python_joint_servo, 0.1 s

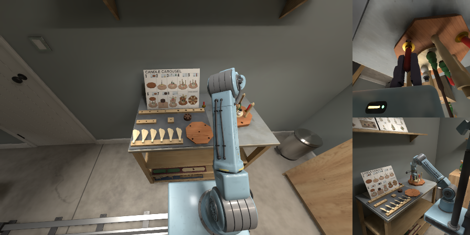R joints -2 51 -40 81 15 71 56, 625 -203 98, 0 -1 -100, 87 -50 1, 12. Torso joints 494. Base. Camera 19 181 661, 68 -3 -73, -5 -100 0
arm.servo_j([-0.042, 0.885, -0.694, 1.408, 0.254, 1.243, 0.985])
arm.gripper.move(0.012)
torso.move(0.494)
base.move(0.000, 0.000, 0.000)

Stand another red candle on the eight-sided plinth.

arm.servo_j([-0.043, 0.884, -0.694, 1.408, 0.253, 1.242, 0.984])
arm.gripper.move(0.000)
